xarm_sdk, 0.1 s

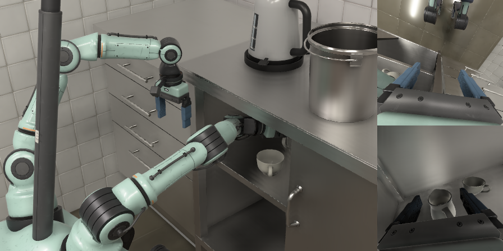R 701 -234 114, 85 -49 -19, -50 -87 0, 94. L 364 -5 209, 0 0 -100, 0 100 0, 94. Camera -669 -1018 1009, 64 59 -50, 66 -75 -4
right.set_servo_cartesian([701.5, -233.9, 113.6, -179.6, -79.3, -30.2])
right.set_gripper_position(850)
left.set_servo_cartesian([363.5, -5.2, 209.1, -180.0, 0.0, -180.0])
left.set_gripper_position(850)

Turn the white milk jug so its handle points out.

right.set_servo_cartesian([642.8, -225.0, 118.4, -178.8, -79.1, -23.7])
left.set_servo_cartesian([363.4, -5.3, 209.2, -180.0, 0.0, -180.0])
